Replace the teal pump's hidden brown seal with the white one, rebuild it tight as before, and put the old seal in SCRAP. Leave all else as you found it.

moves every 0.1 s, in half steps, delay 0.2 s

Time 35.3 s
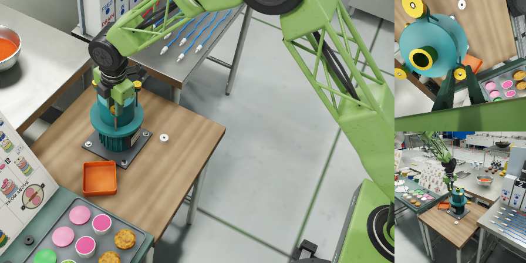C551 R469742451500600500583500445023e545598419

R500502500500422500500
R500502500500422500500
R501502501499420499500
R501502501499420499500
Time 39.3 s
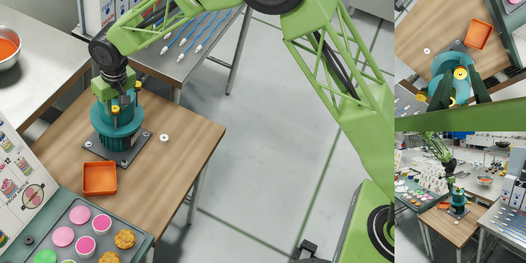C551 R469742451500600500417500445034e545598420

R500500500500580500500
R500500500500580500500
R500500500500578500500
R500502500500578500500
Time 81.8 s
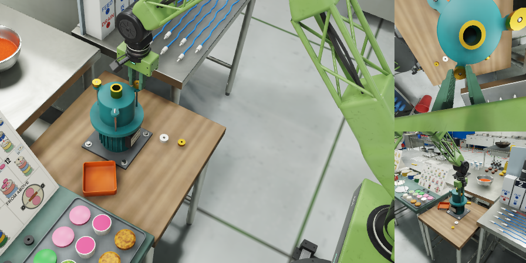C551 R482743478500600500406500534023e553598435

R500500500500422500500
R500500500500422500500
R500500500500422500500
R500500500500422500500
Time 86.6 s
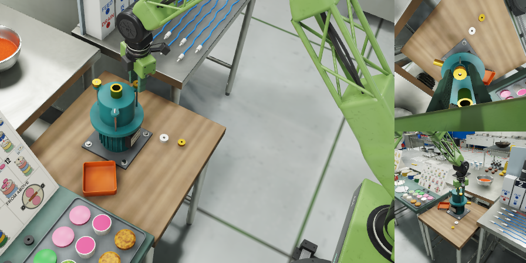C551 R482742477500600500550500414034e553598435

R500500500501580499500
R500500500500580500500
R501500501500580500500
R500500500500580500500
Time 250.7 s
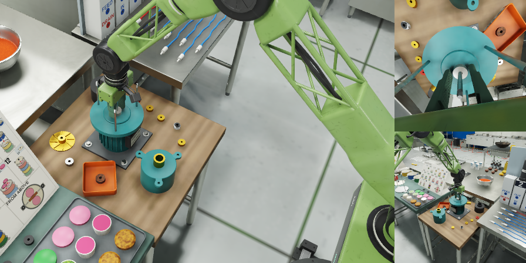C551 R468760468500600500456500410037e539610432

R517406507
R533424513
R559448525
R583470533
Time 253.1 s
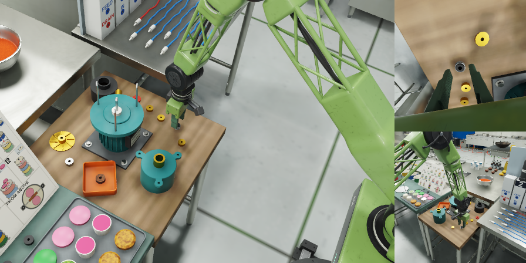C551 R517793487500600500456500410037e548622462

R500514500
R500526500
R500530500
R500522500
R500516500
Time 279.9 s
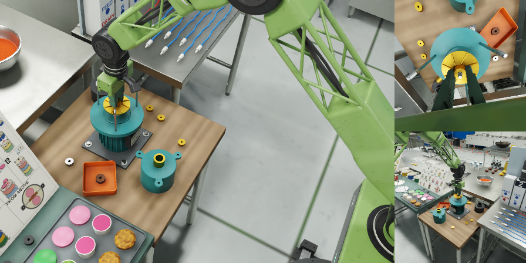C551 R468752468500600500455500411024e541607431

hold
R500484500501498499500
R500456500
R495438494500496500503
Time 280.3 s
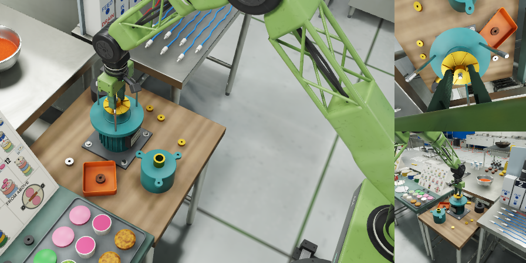C551 R468752468500600500455500410034e541607431

R482446486
R459468472500496500500
R438492454500494500500
R424520444500494500500
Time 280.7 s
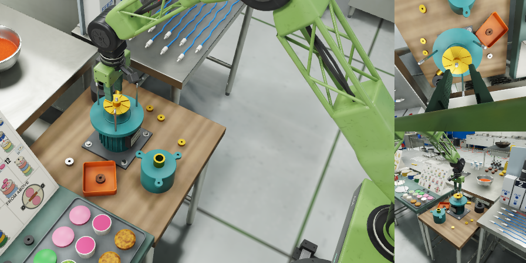C551 R464741465500600500458500409037e543603427

R424544444500496500500
R429562448500496500500
R435574454500496500500
R443584460499496501500
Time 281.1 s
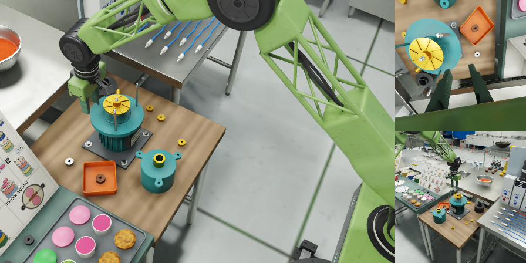C551 R447749453500600500461500408037e531613421

R454592466499496501500
R462598472501494501500
R470602478501494501500
R478600485
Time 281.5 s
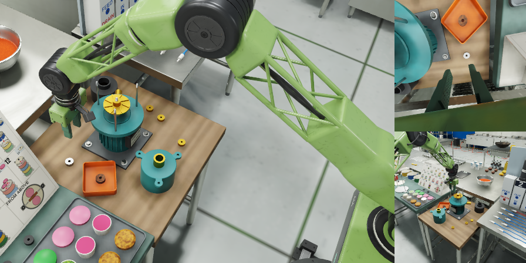C551 R436769445500600500465500406037e519629418

R486594491499496501500
R492576494
R497554497501496501500
R500534500501496501500
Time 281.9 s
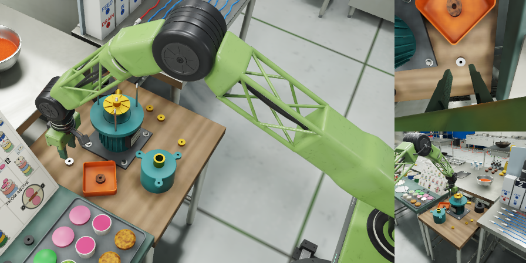C551 R433789443500600499467500405037e511644418

R500518500500496500500
R501508501
hold
hold
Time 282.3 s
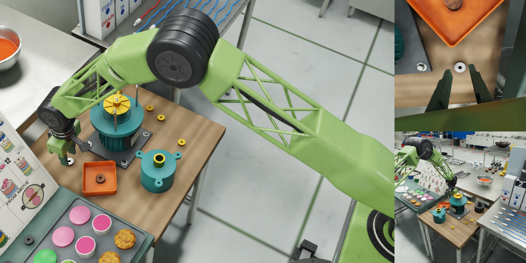C551 R433794442500600500470500405037e509647419

hold
R500516500
R500532500
R500532500
R500518500
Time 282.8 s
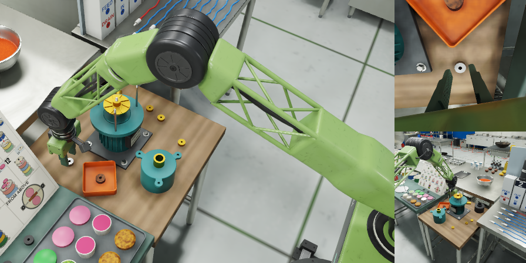C551 R433797442500600500470500405037e508650419

R500508500
hold
hold
R500500500500500500464
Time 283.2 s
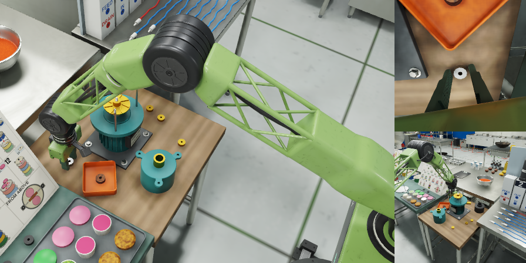C551 R433801443500600500470500405037e508652419

hold
hold
hold
hold
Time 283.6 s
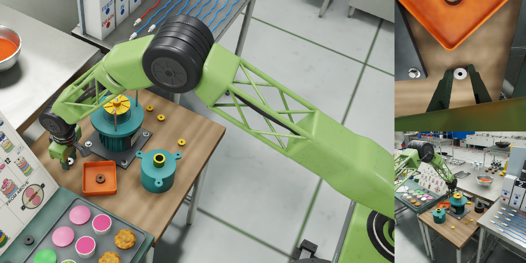C551 R433801443500600500470500405024e508652419

hold
hold
hold
R500488500500488500500
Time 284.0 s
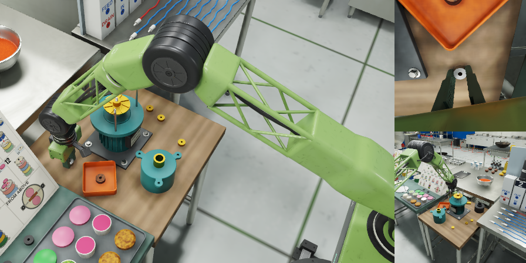C551 R433801443500600500470500405023e508652419

R500470500500476500500
R501442501500470500500
R504418502500468500500
R507400505500466500500
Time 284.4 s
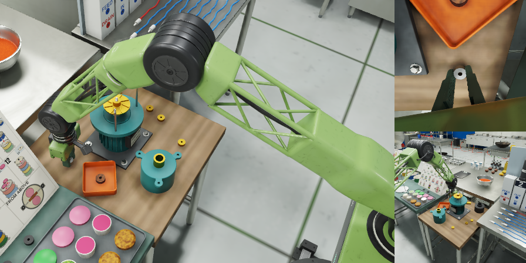C551 R433796443500600500482500402023e510647419

R509396508500466500500
R516398512500466500500
R523400517499466499500
R531402523499466499500
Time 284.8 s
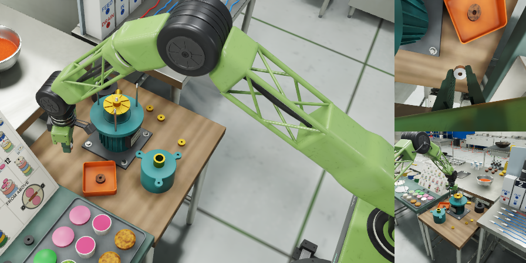C551 R435775444499600500508500400023e518631418

R538408528500466500500
R549414534500466500500
R558426542500466500500
R566442551500466500500
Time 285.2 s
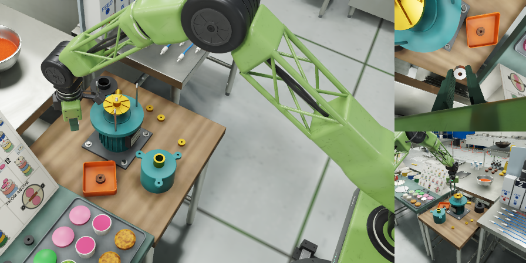C551 R442753449499600500533500406023e529616420

R575456554501466499500
R575476554500466497500
R571494552499466499500
R551512540500466500500
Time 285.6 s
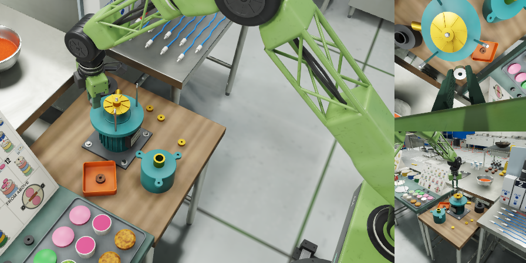C551 R458742460499600500557501418023e541604425

R533516525500468500500
R516518509501476499500
R504514504500486500500
R499508499500492500500
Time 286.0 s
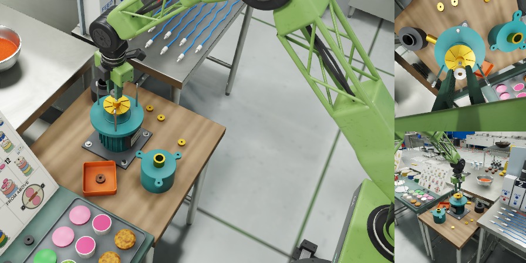C551 R468744468500600500575500434023e544603430

hold
hold
hold
R500502500
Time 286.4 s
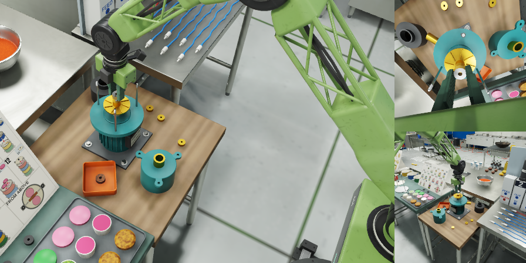C551 R468746468500600500579500438023e544604430

R500506500
R500512500
R500516500
R500514500
R500510500
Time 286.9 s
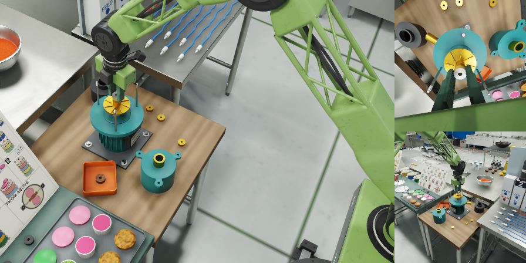C551 R468747468500600500579500438023e543605430

hold
hold
R500504500500516500500
R500504500500534500500
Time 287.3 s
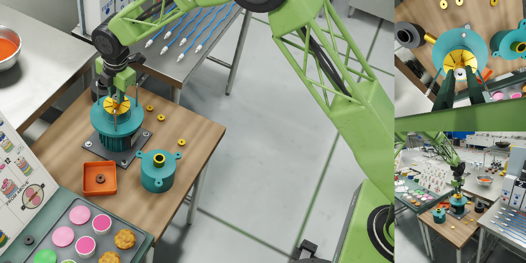C551 R468749468500600500579500438023e543605431

R500504500500554500500
R500504500500572500500
R501504501500580500500
R501504501500582500500
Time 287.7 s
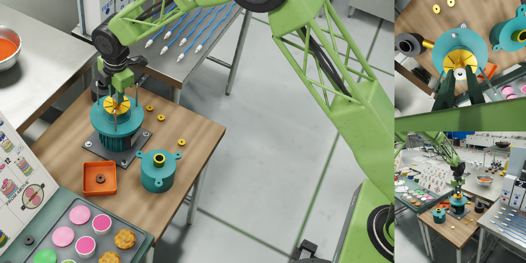C551 R468749468500600500556500417023e543605431

R500504500500582500500
R500504500500580500500
R500504500500580500500
R500504500500582500500
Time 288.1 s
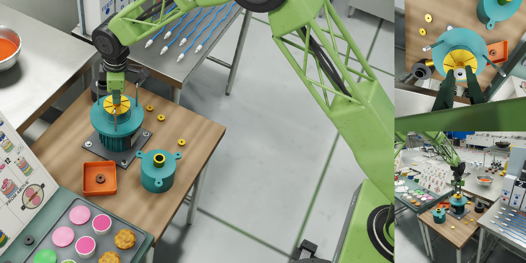C551 R468749468500600500498500400023e543605431

R500504500500582500500
R500504500500582500500
R500504500499582499500
R500502500499580499500
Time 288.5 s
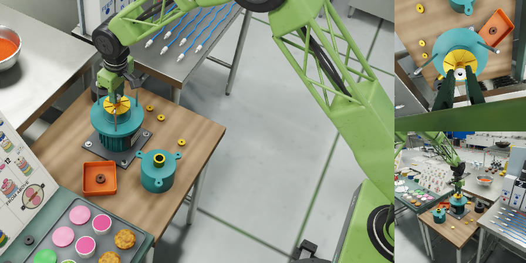C551 R468749468499600500441500419023e543605431

R500502500500580500500
R500502500500582500500
R500502500500582500500
R500502500500580500500
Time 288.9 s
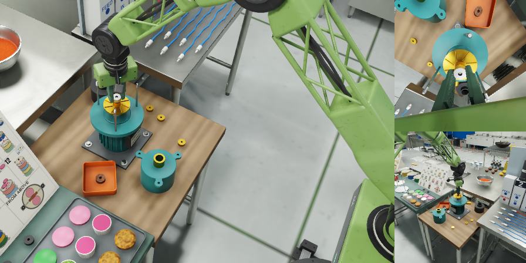C551 R468749468500600500405500468023e543605431

R500502500500580500500
R500502500500580500500
R500502500499580499500
R500502500499580499500
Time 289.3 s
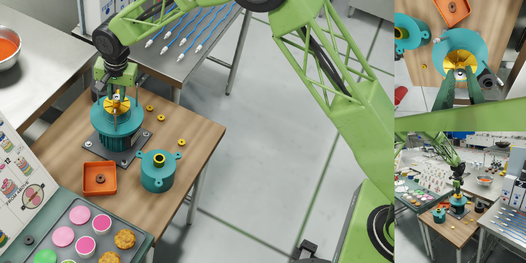C551 R468749468499600500404499529023e543605431

R500502500500580500500
R500502500500580500500
R500502500499580499500
R500502500499580499500
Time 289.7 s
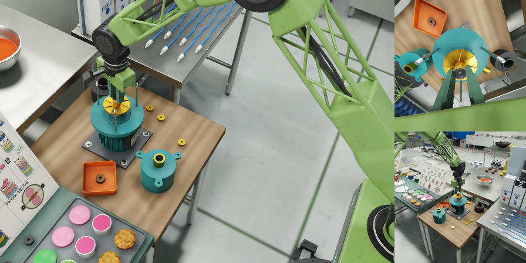C551 R468749468499600500438500579023e543605431

R500502500500580500500
R500502500500574500500
R500502500499546499500
hold
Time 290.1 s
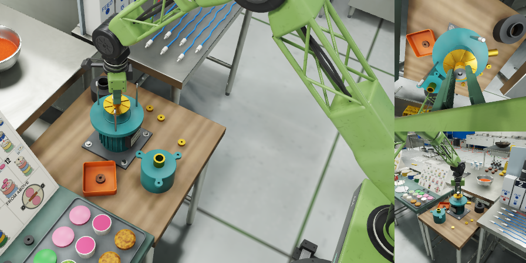C551 R468749468499600500494500600023e543605431

R500502500500502500500
hold
hold
R500502500500500500511
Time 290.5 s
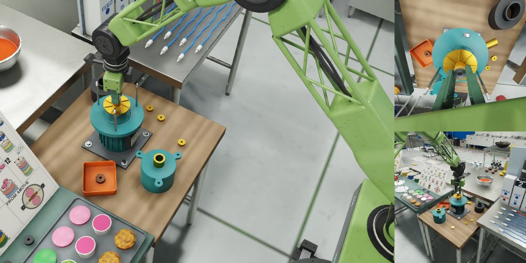C551 R468749468500600500508500600023e543605431

hold
hold
hold
hold
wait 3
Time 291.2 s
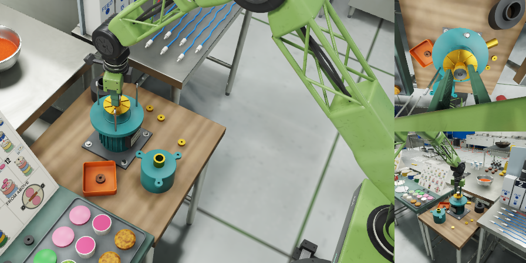C551 R468749468500600500508500600034e543606431

R500500500500496500500
R500498500500484500500
R500496500500468500500
R500498500500446500500
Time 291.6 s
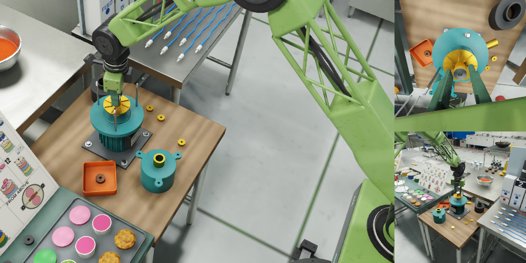C551 R468749468500600500503500600034e543605431

R500500500500430500500
R500500500500422500500
R500500500500420500500
R500500500500420500500
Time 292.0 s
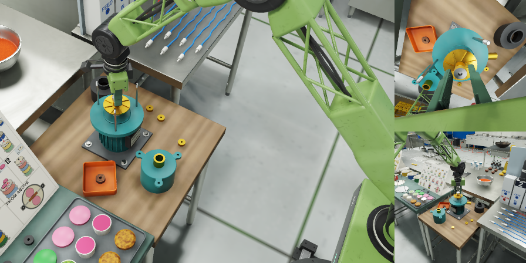C551 R468749468500600500455500589034e543605431

R500500500500420500500
R500500500500420500500
R500500500500420500500
R500500500500422500500
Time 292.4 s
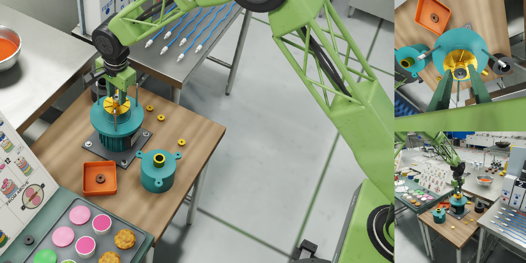C551 R468749468500600500412500547034e543605430

R500500500500422500500
R500500500500420500500
R500500500500420500500
R500500500500420500500
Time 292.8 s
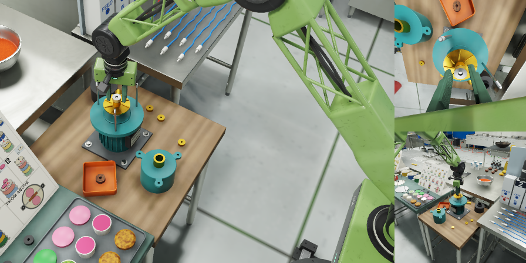C551 R468749468500600500401500488034e543605430

R500500500500420500500
R500500500500420500500
R500500500500420500500
R500500500500422500500
